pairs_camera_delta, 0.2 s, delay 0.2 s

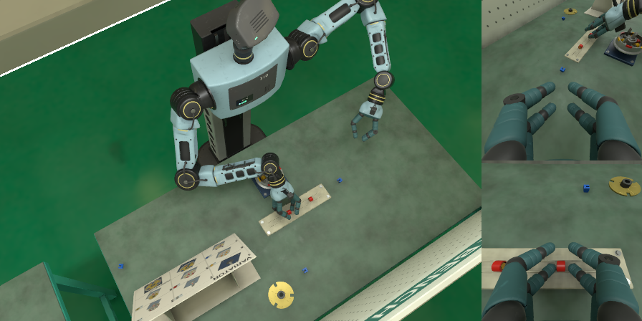R 188 197 1465, 37 83 41, -85 48 -20, 18, tips 19 -17 131, 19 17 131, -19 18 131, -19 -17 131. L 459 -96 1474, -30 90 33, -91 -37 18, 17, tips 18 16 131, 19 -17 131, -19 -16 131, -19 17 131. Base. Camera 1463, -2 -39 -92

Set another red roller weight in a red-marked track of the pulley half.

R: position x=+0 y=+0 z=+0 grip=-18 thumb thumb_x=+0 thumb_y=+15 thumb_z=-6 index index_x=+0 index_y=-22 index_z=-9 middle middle_x=+0 middle_y=-22 middle_z=-8 ring ring_x=+0 ring_y=+22 ring_z=-9 | L: grip=+1 index index_x=+0 index_y=+0 index_z=+0 middle middle_x=+0 middle_y=+1 middle_z=+0 ring ring_x=+0 ring_y=+0 ring_z=+0 | base forward=+0 left=+0 turn_left=+0.0
